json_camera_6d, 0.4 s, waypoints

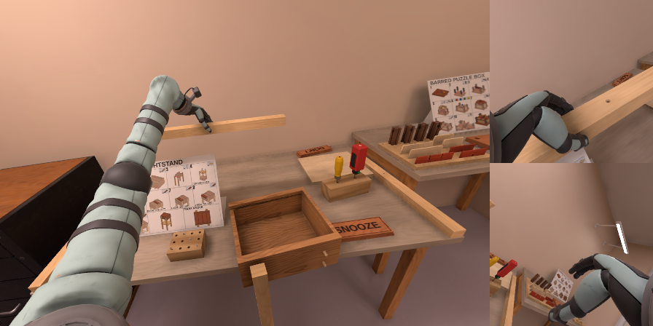R 423 13 241, 36 26 89, 18 -96 20, 64, tips 12 1 105, 18 77 106, 4 78 105. L -129 -132 707, 53 73 44, 4 49 -87, 34, tips 13 -15 104, 18 -61 105, 3 -61 106. Base. Head 38 20. Camera 1321, -13 -86 -49
{"right": {"position": [0.423, 0.013, 0.241], "rotation": [-0.913, -0.091, 0.397, 0.185, -0.961, 0.204], "gripper": 0.064, "thumb": [0.012, 0.001, 0.105], "index": [0.018, 0.077, 0.106], "middle": [0.004, 0.078, 0.105]}, "left": {"position": [-0.129, -0.132, 0.707], "rotation": [0.846, -0.480, -0.233, 0.040, 0.493, -0.869], "gripper": 0.034, "thumb": [0.013, -0.015, 0.104], "index": [0.018, -0.061, 0.105], "middle": [0.003, -0.061, 0.106]}, "base": [0.000, 0.000, 0.000], "head": [0.670, 0.349]}

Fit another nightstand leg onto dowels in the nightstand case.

{"right": {"position": [0.423, 0.013, 0.241], "rotation": [-0.913, -0.090, 0.399, 0.184, -0.961, 0.205], "gripper": 0.065, "thumb": [0.012, 0.001, 0.105], "index": [0.018, 0.077, 0.106], "middle": [0.003, 0.078, 0.105]}, "left": {"position": [-0.130, -0.133, 0.707], "rotation": [0.844, -0.482, -0.234, 0.040, 0.492, -0.870], "gripper": 0.019, "thumb": [0.017, -0.048, 0.092], "index": [0.016, -0.038, 0.098], "middle": [0.004, -0.047, 0.101]}, "base": [0.001, -0.027, 0.000], "head": [0.670, 0.350]}
